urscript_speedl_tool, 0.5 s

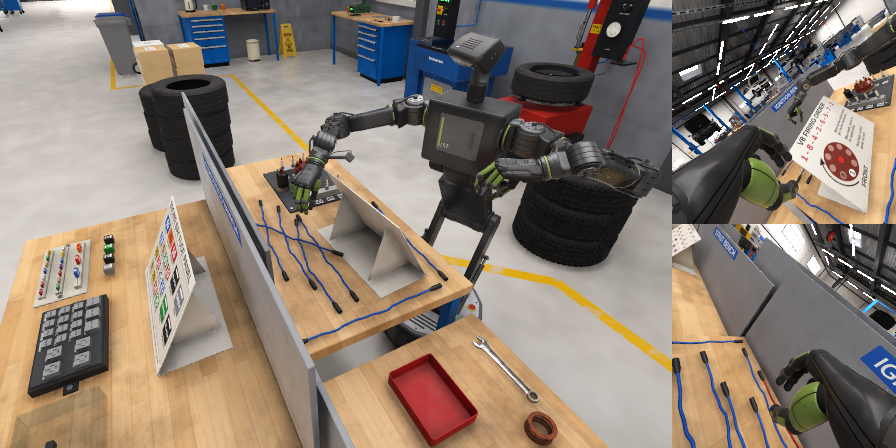R -92 646 969, -12 96 -24, -43 -27 -86, 26, tips 15 26 124, 24 67 125, 6 67 125, -10 40 66, -21 39 59. L 401 505 835, -44 89 13, 86 45 -23, 26, tips 15 -26 124, 24 -67 125, 6 -67 125, -10 -40 66, -21 -39 60. Base. Camera 1708, 0 59 81, 100 0 0

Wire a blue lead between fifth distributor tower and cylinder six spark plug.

speedl(in_tool([0.001, 0.000, 0.000, 0.00, 0.00, 0.00]), a=5) # right
rq_move(184) # right
set_thumb([0.000, 0.000, 0.000]) # right
set_index([0.000, 0.000, 0.000]) # right
set_middle([0.000, 0.000, 0.000]) # right
set_ring([0.000, 0.000, 0.000]) # right
set_little([0.000, 0.000, 0.000]) # right
speedl(in_tool([-0.001, 0.001, 0.000, 0.00, 0.00, 0.00]), a=5) # left
rq_move(185) # left
set_thumb([0.000, 0.000, 0.000]) # left
set_index([0.000, 0.000, 0.000]) # left
set_middle([0.000, 0.000, 0.000]) # left
set_ring([0.000, 0.000, 0.000]) # left
set_little([0.000, 0.000, 0.000]) # left
set_base([-0.004, -0.252, -0.052])
